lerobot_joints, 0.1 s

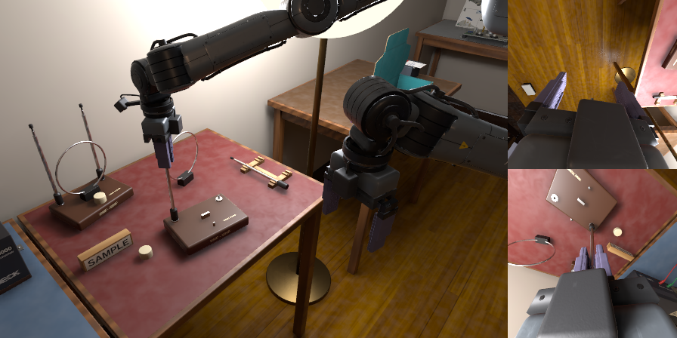R joints 63 11 27 15 57 -67 140, 623 -470 224, 0 0 -100, 61 79 0, 16. L joints 24 -9 -41 89 22 -114 20, 462 -37 280, 0 0 -100, 0 -100 0, 94. Torso joints 772. Base. Camera 844 255 698, -45 -69 -56, -84 54 0
{"right_j1.pos": 63.3, "right_j2.pos": 11.2, "right_j3.pos": 26.7, "right_j4.pos": 14.8, "right_j5.pos": 57.0, "right_j6.pos": -67.2, "right_j7.pos": 140.3, "right_grip.pos": 17, "left_j1.pos": 23.5, "left_j2.pos": -8.7, "left_j3.pos": -40.6, "left_j4.pos": 88.7, "left_j5.pos": 22.5, "left_j6.pos": -113.8, "left_j7.pos": 19.8, "left_grip.pos": 100, "t1.pos": 772.3, "forward.pos": 0.0, "left.pos": 0.0, "turn_left.pos": 0.0}

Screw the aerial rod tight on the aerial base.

{"right_j1.pos": 62.0, "right_j2.pos": 10.9, "right_j3.pos": 25.1, "right_j4.pos": 17.1, "right_j5.pos": 56.8, "right_j6.pos": -69.3, "right_j7.pos": 129.9, "right_grip.pos": 17, "left_j1.pos": 23.6, "left_j2.pos": -8.7, "left_j3.pos": -40.6, "left_j4.pos": 88.8, "left_j5.pos": 22.5, "left_j6.pos": -113.9, "left_j7.pos": 19.8, "left_grip.pos": 100, "t1.pos": 771.7, "forward.pos": -0.2, "left.pos": 0.0, "turn_left.pos": 0.0}
